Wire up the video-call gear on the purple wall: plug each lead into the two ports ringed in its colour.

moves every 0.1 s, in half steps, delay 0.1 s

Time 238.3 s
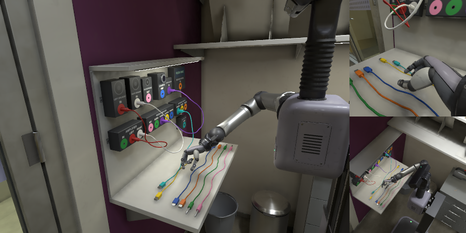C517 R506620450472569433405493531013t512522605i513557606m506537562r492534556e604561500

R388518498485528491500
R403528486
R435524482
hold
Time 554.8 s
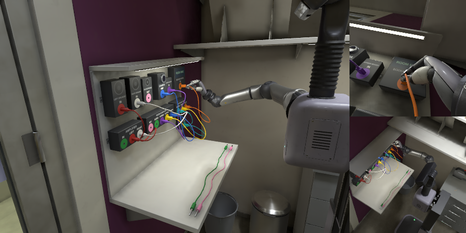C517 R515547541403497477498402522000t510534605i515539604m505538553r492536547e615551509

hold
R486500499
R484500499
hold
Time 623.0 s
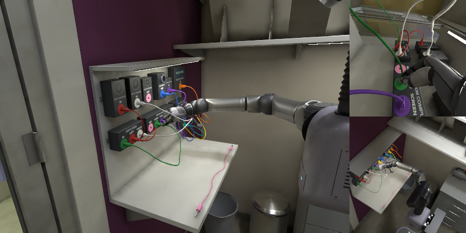C517 R482578475419557512454450426000t515527606i515540605m505538552r492537547e593557464

Rt498507497i499503499m500500505r500499504
Rt499497499i498512500m500499509r500497506
Rt499494499i497513500r500499505
Rt499493500i497513500r500499505
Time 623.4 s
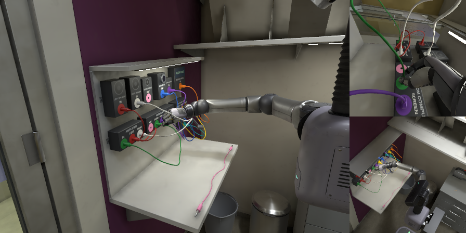C517 R482579475418556513454450427002t513528605i514548605m505537559r492534551e597557464

Ri498506500m500500502
Ri500501500
R506496499t500501500
R526488498
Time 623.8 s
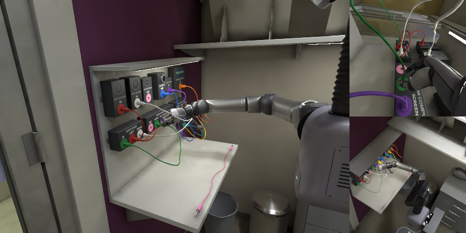C517 R482579475418556513454450426012t512522605i513556605m505537562r492534555e597557464

R550478498
R583468495
R607464491t500502500i499498500
R625464489500506500500t500506499i500496499
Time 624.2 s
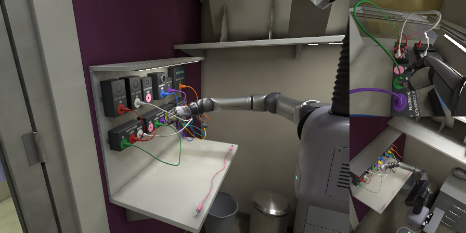C517 R492575475418556513454450426010t512524605i513555605m505537562r492534555e607555464

R638470488500512500500t500501500i500498500
R643482492500524500500t501507499i501495499m500500499
R643496498498534500500t500498501i500501501m500500501
R636514512496542498500t500498500m500500501
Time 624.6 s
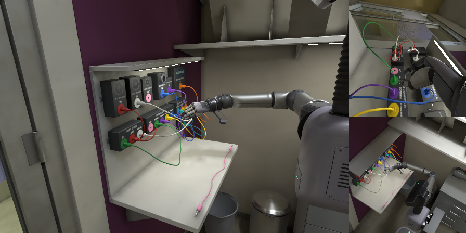C517 R511572474420556519449450430003t513528604i513551605m505537562r492534555e623553461

R624532527496548496500m500500501
R609550539497550494500
R596564546495550490500
R584572547495548486500
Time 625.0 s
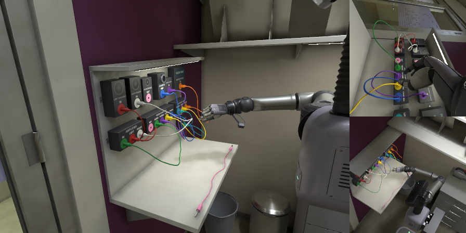C517 R530577479428558537432450446007t512525604i513554606m505537563r492534555e643553451

R576576547496548482500
R567576542498546478500
R561572539500546476500
R553568535502544474500
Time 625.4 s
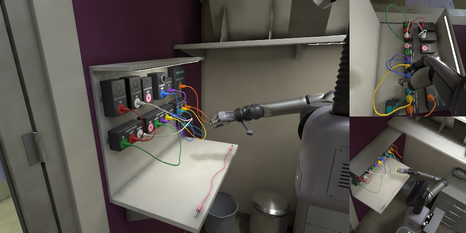C517 R542589487445565552417456466008t512525604i513554606m505537563r492534555e650551444

R547564532504544472500e492452503
R544562528506544472500e481454510
R540560525507544470500e477462516
R540558525509544471500e472472520
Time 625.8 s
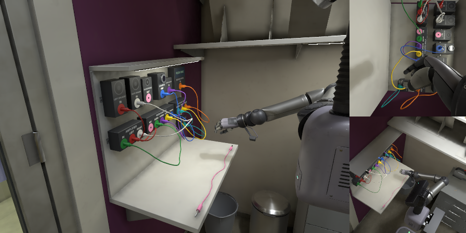C517 R551599493468570564406469486008t512525604i513554606m505537563r492534555e650544444

R540554525509542471500
R542554526509542471500
R542554526511542471500
R544554528510542473500
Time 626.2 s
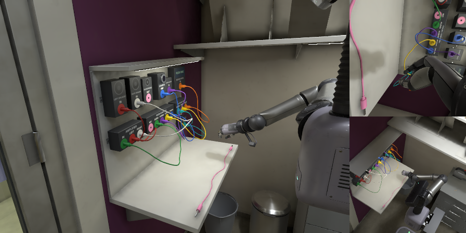C517 R558607497493570571402484507008t512525604i513554606m505537563r492534555e646541447

R544554530512540473500
R537552531510538475500
R530550529510532479500
R518536520507522485500
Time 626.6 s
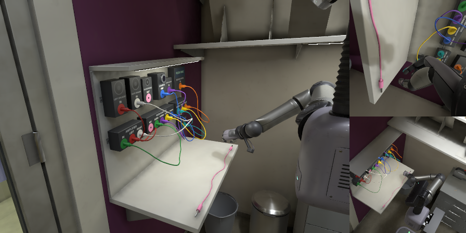C517 R565616502518565574404496527008t512525604i513554606m505537563r492534555e641544451

R509522511
hold
hold
hold
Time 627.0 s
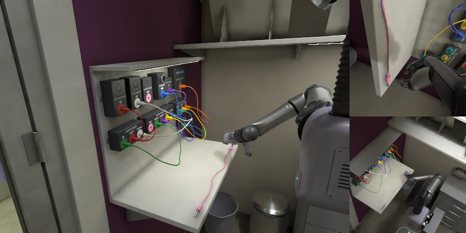C517 R567619504527562574406500534008t512525604i513554606m505537563r492534555e638547454

hold
hold
hold
R498498500
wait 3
R503520512500502500500
R508540525
R511554533
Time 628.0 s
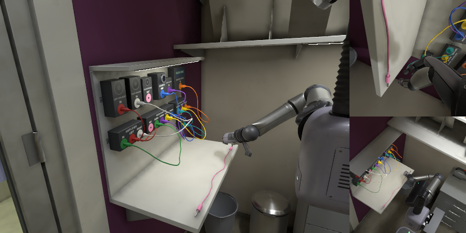C517 R567620505527562574406500534008t512525604i513554606m505537563r492534555e637548454

R511556531
R508550523
R507542515
R503528508
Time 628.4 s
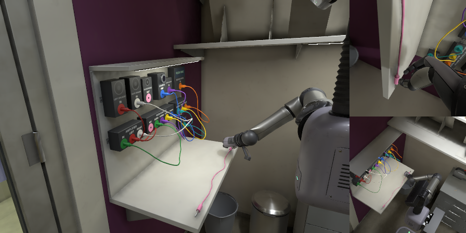C517 R569628510527562574406500535008t512525604i513554606m505537563r492534555e634551456

R502516504
hold
hold
hold
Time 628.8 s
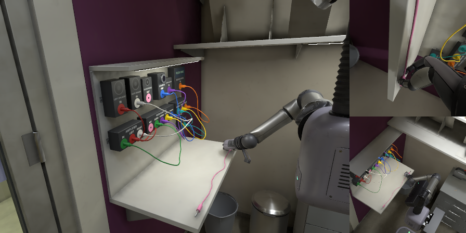C517 R569632511527562574406500535008t512525604i513554606m505537563r492534555e633553457

R500500498500502500500t500504500i500495500
hold
Rt500504500i501494500
R500500500500500500500t500504500i501492499
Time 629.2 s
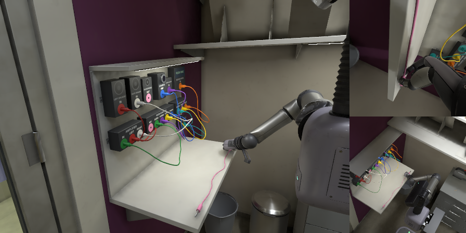C517 R569632511528562574406500535005t513527604i513552606m505537563r492534555e633553457

Rt500504500i501492499
Ri501492499
Rt500501500i501495499
Rt500504499i501493498m500500499
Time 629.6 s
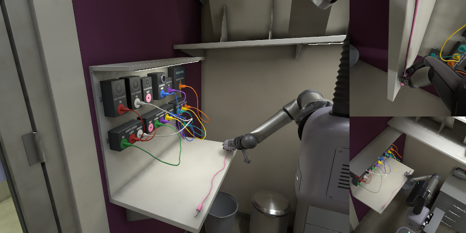C517 R569631511527562574406500535000t513531605i513548607m505537563r492534555e633553457

R500502498t501508497i502490496m500500497r500500497
Rt501511497i502488496
R500500498m500500497
R500492498m500500497r500500498
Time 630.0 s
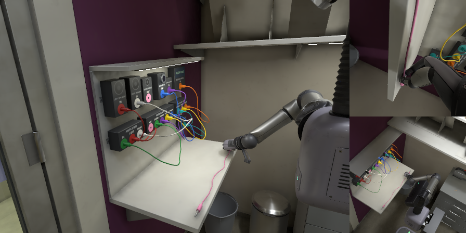C517 R569632511527562574406500535000t512530605i514544606m505537560r492534553e633553457

R500482498r500500498
R500468498
R500458498t501510497i501493497m500500497r500500498
R498464498t501508498i501494498r500501498
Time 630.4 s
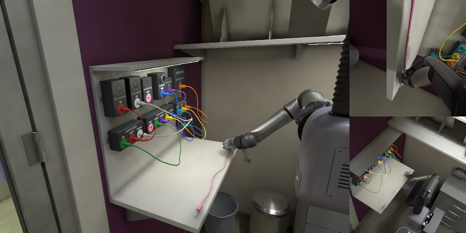C517 R569630511528562574406500535000t512529605i514543605m505537558r492534551e634552456

Rm500500499r500501499
Rr500501500
Rm500500501r500500501
hold
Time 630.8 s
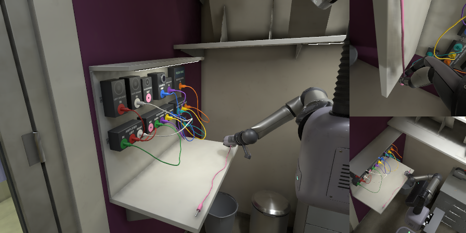C517 R569626511527562574406500535000t512529605i514543605m505537556r492535549e635550455

hold
R496472496502494502500t501511497i501493497
R491446493504486504500
R484420495507476509500i501492497m500500499r500500499
R476410494509466511500t501512497e537456471
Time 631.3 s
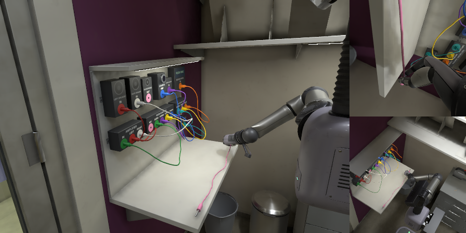C517 R569623511525562575406499533000t512529605i514543605m505537556r492535550e637549455

R470410495511458513500i501492497
R466412493511454513500t501513497
R463418483511452513500
R464420473509452513500
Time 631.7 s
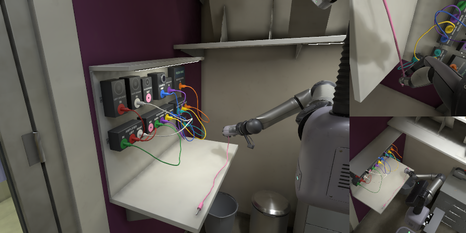C517 R564610510507559581401492514000t512528606i514542605m505537555r492535549e642543450

R465426459509450513500
R468430447507450513500t502514496i502491497
R471436437505450512500
R472438431503450512500
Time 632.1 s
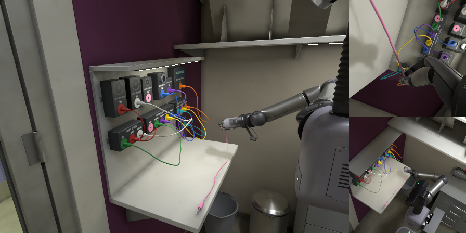C517 R558598506481554582402485488000t512528606i514542605m505537555r492535549e648541445

R468436427499450514500
R464434425495450514500m500501499
R458430422491450513500i500490496
R455426420487452513500i500491496
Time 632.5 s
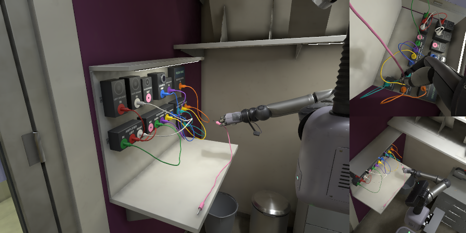C517 R553588495457552574410478463000t512529606i516542605m505537555r492535549e655547439

R447422419483454515500r500501499
R437420420479456514500
R424422423475456514500
R410428428473456514500
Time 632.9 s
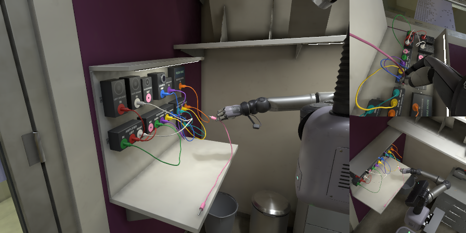C517 R545577482437553557423468444000t511530606i514544606m505538555r492536548e655551439

R393442439473458514500
R378460451473460514500
R364484466475462512500
R357504480477464510500
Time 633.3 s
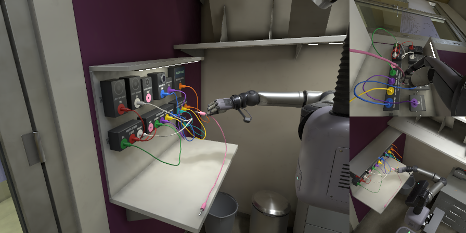C517 R528567471422555530442453434000t511530605i514544606m505538555r492536548e641553452

R359520486481470508500
R362526490485478507500
R377526487492486505500t502513496i502489496
R393524487t502514496i502487496
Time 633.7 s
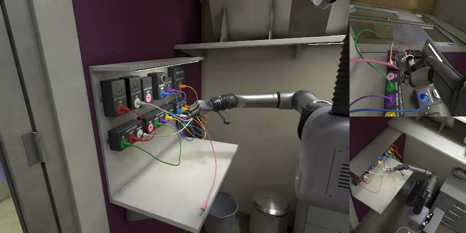C517 R509569469417554512454444431000t511530605i514544606m505538555r492536548e625553460

R427516488t503516495i503486494m500500499r500500499
Rt502514496i502487495
R484502495t503512497i502490497
hold
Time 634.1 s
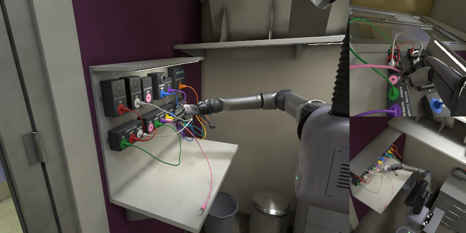C517 R495572467416553509457442431000t511529606i514542605m505538554r492536548e612553463

Rm500500501r500500501
hold
hold
hold
